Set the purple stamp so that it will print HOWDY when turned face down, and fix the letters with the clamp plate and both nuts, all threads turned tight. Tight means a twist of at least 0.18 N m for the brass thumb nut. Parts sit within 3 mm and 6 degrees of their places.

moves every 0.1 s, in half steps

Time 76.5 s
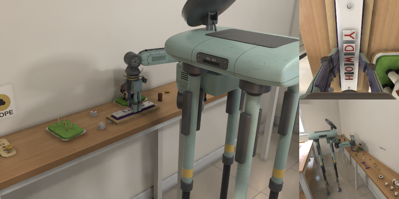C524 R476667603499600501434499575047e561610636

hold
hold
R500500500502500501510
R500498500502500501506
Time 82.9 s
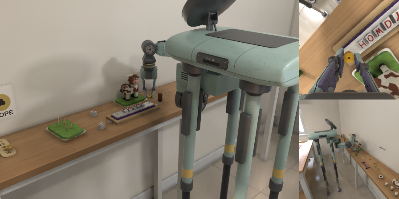C524 R496656618500600500400500502025e585610626

R497516510
R497530518
R499530514
R501520506
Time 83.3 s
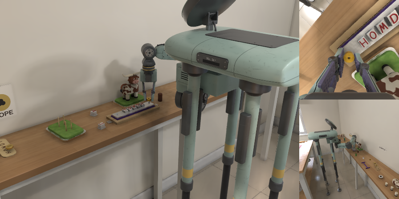C524 R495661621500600500400500502025e584613627

R500512500
R500510500
R500510500
R500508500
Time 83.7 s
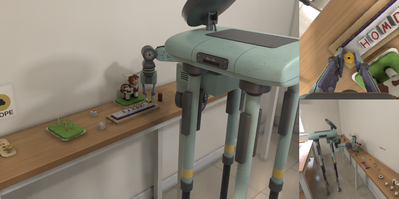C524 R495664621500600500400500502025e585614628

Re501494498
hold
hold
hold
R500504500
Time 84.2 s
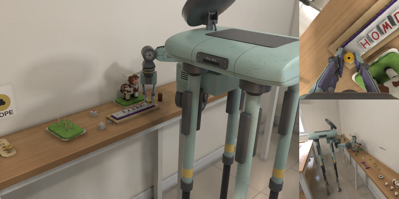C524 R495664621500600500400500502025e585614627

R500506500500502500500
R500504500500514500500
R499502502500530500500
R499502502500562500500e502474491
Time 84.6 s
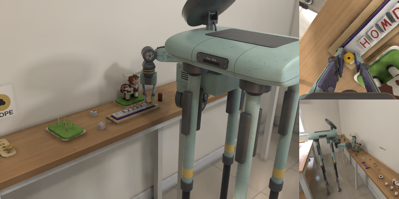C524 R495665621500600500401500512025e585613627

R499502502500592500500
R499502502500606500500e502456484
R499502502500608500500
R499502502500610500500e500480493
